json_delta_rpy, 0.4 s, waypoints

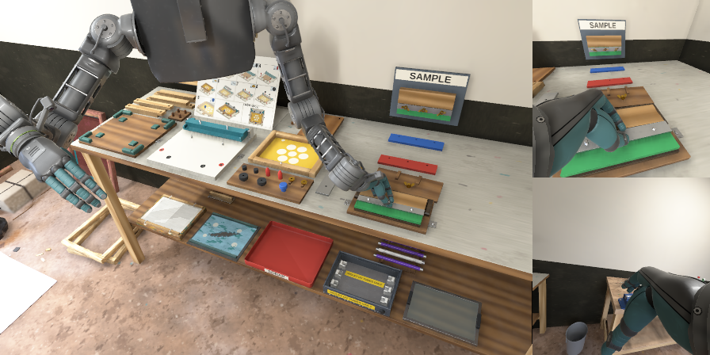R 630 -201 429, 9 51 -86, 84 43 34, 96, tips 15 -12 123, 21 106 124, 4 106 125, -13 107 122. L 392 509 49, 28 46 -84, 87 -49 2, 0, tips 14 -35 124, 16 -57 125, 6 -44 67, -10 -42 59. Base. Camera 1230 104 869, -79 3 -62, 11 99 -9

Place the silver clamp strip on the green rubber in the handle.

{"right": {"position": {"x": 0.0, "y": 0.1, "z": 0.0}}, "left": {"position": {"x": -0.4, "y": -0.3, "z": 0.9}, "rotation": {"roll": 0.4, "pitch": -0.3, "yaw": 0.0}, "grip": 0.05, "thumb": {"thumb_x": 0.8, "thumb_y": 5.6, "thumb_z": 0.1}, "index": {"index_x": -0.6, "index_y": -7.4, "index_z": -0.1}, "middle": {"middle_x": 0.0, "middle_y": 0.9, "middle_z": 4.6}, "ring": {"ring_x": 0.0, "ring_y": 1.1, "ring_z": 5.4}}, "base": {"forward": 0.1, "left": 0.2, "turn_left": -0.1}}
